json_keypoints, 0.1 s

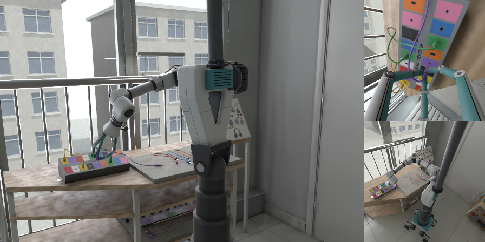R 612 87 106, 55 18 -82, -77 50 -40, 8, tips 0 -8 198, 14 7 199, -7 4 199. Base. Camera -628 870 533, 65 -74 -18, -75 -66 -1
{"arm": {"points": [547.0, 64.8, 204.2, 623.2, 80.1, 111.7, 601.8, 93.9, 100.5], "thumb": [0.0, -7.5, 198.1], "index": [13.6, 7.3, 199.2], "middle": [-7.0, 3.9, 198.8]}, "base": [0.0, 0.0, 0.000]}

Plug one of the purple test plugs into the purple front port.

{"arm": {"points": [551.8, 67.3, 192.8, 624.5, 81.5, 97.9, 609.2, 91.5, 89.7], "thumb": [0.0, 1.4, 195.1], "index": [-0.5, -0.6, 194.1], "middle": [5.8, -3.0, 193.2]}}
